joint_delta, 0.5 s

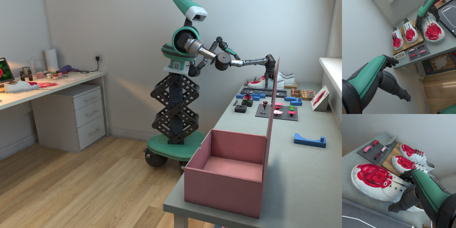R joints 69 19 -42 48 76 -74 -61, 657 -134 29, 1 0 -100, 31 95 0, 88, tips 15 -4 124, 21 98 126, 4 98 125, -12 99 122, -28 97 106. L joints 15 -13 -18 140 -22 -110 1, 416 113 138, 0 0 -100, -100 0 0, 96, tips 15 12 123, 21 -106 124, 4 -106 125, -13 -107 122, -28 -104 102. Torso joints 203. Base. Camera 164 -2180 519, -10 94 -34, 99 10 -2

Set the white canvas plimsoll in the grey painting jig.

R498502500503500500501482t500511500i500492500m500491500r500491500l500488503
